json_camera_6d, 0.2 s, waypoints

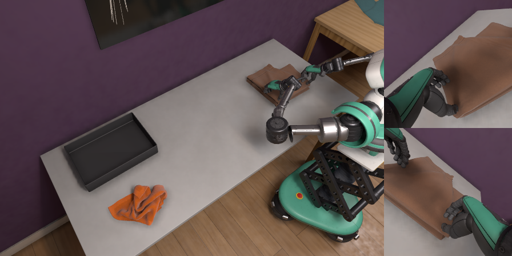R 684 -281 1729, -9 60 79, -66 -63 41, 14, tips 15 33 124, 21 61 126, 4 61 125, -13 61 122, -28 64 109. L 481 -196 1667, 4 56 82, 51 69 -50, 60, tips 15 -9 125, 21 -84 126, 4 -85 125, -13 -85 122, -28 -87 109. Base. Camera 1279, 0 -60 -80
{"right": {"position": [0.684, -0.281, 1.729], "rotation": [-0.747, 0.485, -0.455, -0.659, -0.634, 0.405], "gripper": 0.014, "thumb": [0.015, 0.033, 0.124], "index": [0.021, 0.061, 0.126], "middle": [0.004, 0.061, 0.125], "ring": [-0.013, 0.061, 0.122], "little": [-0.028, 0.064, 0.109]}, "left": {"position": [0.481, -0.196, 1.667], "rotation": [0.856, -0.447, 0.259, 0.514, 0.695, -0.503], "gripper": 0.060, "thumb": [0.015, -0.009, 0.125], "index": [0.021, -0.084, 0.126], "middle": [0.004, -0.085, 0.125], "ring": [-0.013, -0.085, 0.122], "little": [-0.028, -0.087, 0.109]}, "base": [0.000, 0.000, 0.000]}

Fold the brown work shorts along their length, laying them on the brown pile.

{"right": {"position": [0.684, -0.278, 1.733], "rotation": [-0.747, 0.485, -0.454, -0.658, -0.634, 0.406], "gripper": 0.014, "thumb": [0.015, 0.033, 0.124], "index": [0.021, 0.061, 0.126], "middle": [0.004, 0.061, 0.125], "ring": [-0.013, 0.061, 0.122], "little": [-0.028, 0.064, 0.109]}, "left": {"position": [0.481, -0.192, 1.673], "rotation": [0.856, -0.447, 0.258, 0.514, 0.695, -0.502], "gripper": 0.060, "thumb": [0.015, -0.009, 0.124], "index": [0.021, -0.084, 0.126], "middle": [0.004, -0.085, 0.125], "ring": [-0.012, -0.085, 0.122], "little": [-0.028, -0.087, 0.109]}, "base": [0.000, 0.000, 0.000]}
